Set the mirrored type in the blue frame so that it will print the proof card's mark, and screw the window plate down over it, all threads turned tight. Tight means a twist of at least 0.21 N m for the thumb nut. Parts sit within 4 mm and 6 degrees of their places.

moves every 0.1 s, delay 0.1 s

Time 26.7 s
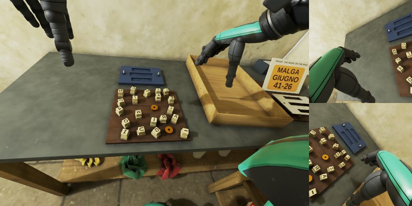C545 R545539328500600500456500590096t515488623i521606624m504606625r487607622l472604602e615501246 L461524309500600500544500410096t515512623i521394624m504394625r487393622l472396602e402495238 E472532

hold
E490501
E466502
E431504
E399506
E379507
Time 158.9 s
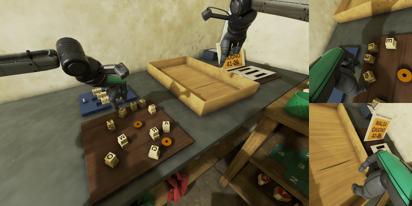C536 R570540380501600498546501589020t516522624i515571626m507543574r490541566l478539560e574508276 L466564340499600500469500405020t515478624i515429626m506457574r490459566l479461559e389514265 E503514

L500507499499501499500
L500511499
L500513499
L500511500
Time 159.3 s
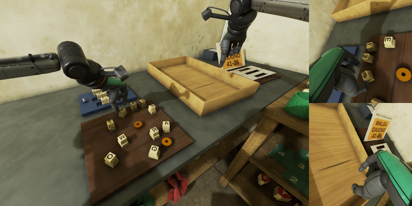C536 R570540380501600498546501589020t516522624i515571626m507543574r490541566l478539560e574508276 L466567340500600499469500405020t515478624i515429626m506457574r490459566l479461559e389515266 E503514

L500508500
hold
L500501499
hold
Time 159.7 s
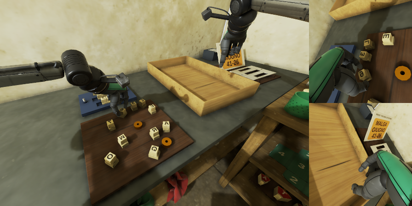C536 R570540380501600498546501589020t516522624i515571626m507543574r490541566l478539560e574508276 L466570340500600499469499405020t515478624i515429626m506457574r490459566l479461559e389517266 E503514

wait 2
Lt500495500i500506500
hold
Li500506500
Lt500496500i500507500
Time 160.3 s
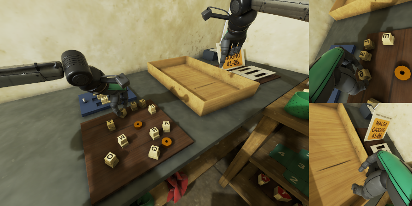C536 R570540380501600498546501589020t516522624i515571626m507543574r490541566l478539560e574508276 L466570340500600499469500405013t515474624i515433626m506457574r490459566l479461559e389517266 E503514

Lt500496500i500506500
Lt500496500i500507500
Lt500499500
Lt501494498i502509497m500500499r500500499l500500499
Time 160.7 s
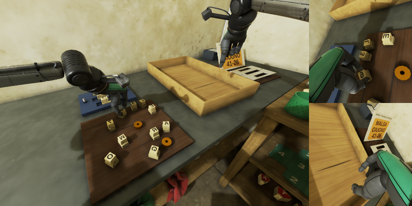C536 R570540380501600498546501589020t516522624i515571626m507543574r490541566l478539560e574508276 L466570340500600499469500405008t515471625i515439626m506457574r490459566l479461559e389517266 E503514

Lt502486496i503515494m500500497r500500497l501500498
Lt502479493i503520492l501500497
L500495500i503518493m500500497r500500497
L500487500t502478493i503518493m500500497r500500497l501499497
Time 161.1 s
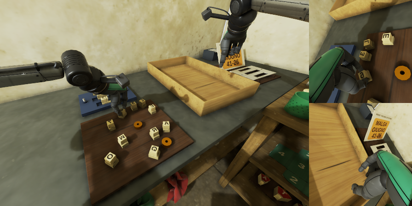C536 R570540380501600498546501589020t516522624i515571626m507543574r490541566l478539560e574508276 L466570340500600499469500405006t515471624i516441625m506457572r490459564l479461557e389517266 E503514

L500479500t502479493m500500497r500500497
L500476499i503519492m500500497r500500497l500500498
L497478501500498500500m500500497r500500497l500500498
L493483504500494500500e501493498
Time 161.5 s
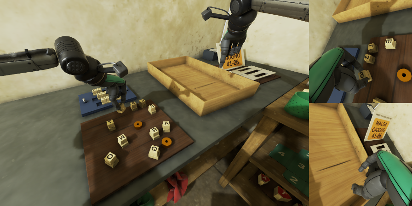C536 R570540380501600498546501589020t516522624i515571626m507543574r490541566l478539560e574508276 L466562340500600500469500405006t515470624i516441625m506456568r490460561l479461554e389515265 E503514

L486489508500489500500t503480494m500500497r500499497l500499498e501493498
L480492512500483500500e500495498
L472494516500478500500m500500497e502495500
L466497519500473500500t502479493m500499498r499499498l500499499e504495502
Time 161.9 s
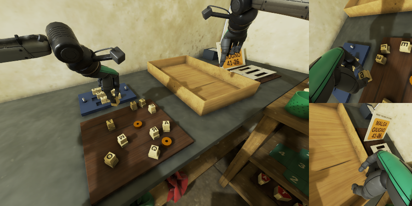C536 R570539380501600498546501589020t516522624i515571626m507543574r490541566l478539560e574508276 L460558344501600500486500401006t515470624i516441625m506456565r490459558l479460552e389512264 E503514

L463500521500470501500
L463501522500468501500
L466502520500471501500
L470504517500475501500
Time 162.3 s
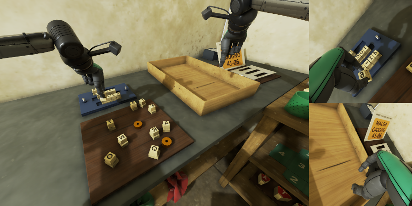C536 R570540380501600498546501589020t516522624i515571626m507543574r490541566l478539560e574508276 L445558352501600499528499404007t515470624i516441625m506455563r490458556l478459551e391511266 E503514

L477508513500481501500
L484510509501487501500
L491509505501492500500
L497505501e502498501
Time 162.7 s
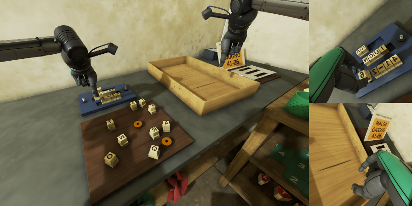C536 R570540380501600498546501589020t516522624i515571626m507543574r490541566l478539560e574508276 L437561357500600500550500414007t515470624i516441625m506455563r490458556l478459551e394512269 E503514

hold
hold
hold
L499501501499499502500
